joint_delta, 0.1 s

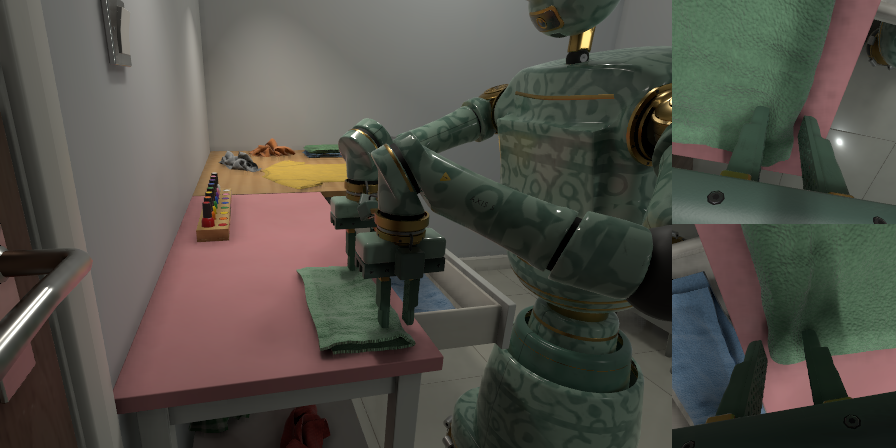R joints 82 -1 -67 74 110 -132 25, 535 42 827, -1 1 -100, 100 0 -1, 30. L joints 74 40 -56 99 119 -135 11, 538 229 826, -1 0 -100, -100 -1 1, 25. Torso joints 206. Base. Camera 733 707 1132, -21 -93 -32, -98 21 2

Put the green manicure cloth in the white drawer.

R489500500499482510490500 L483499508503477512488499 B500500500
